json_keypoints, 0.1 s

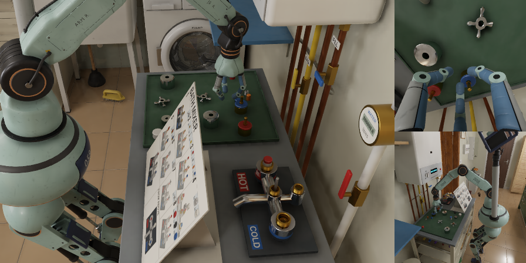R 511 209 88, -1 0 -100, 79 62 -1, 32, tips 0 -24 147, 21 12 147, -20 12 147. Base. Camera 349 -807 827, 4 75 -66, 100 -6 0
{"arm": {"points": [511.7, 209.5, 208.2, 490.3, 193.1, 88.4, 531.2, 225.2, 88.0], "thumb": [0.0, -23.9, 146.7], "index": [21.2, 12.2, 146.5], "middle": [-20.5, 11.8, 147.0]}, "base": [0.0, 0.0, 0.000]}

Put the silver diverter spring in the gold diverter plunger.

{"arm": {"points": [531.4, 254.7, 199.7, 510.3, 238.9, 79.8, 551.3, 271.1, 79.7], "thumb": [0.0, -24.0, 146.7], "index": [21.5, 12.2, 146.6], "middle": [-20.3, 11.7, 147.0]}, "base": [0.1, 0.1, 0.000]}
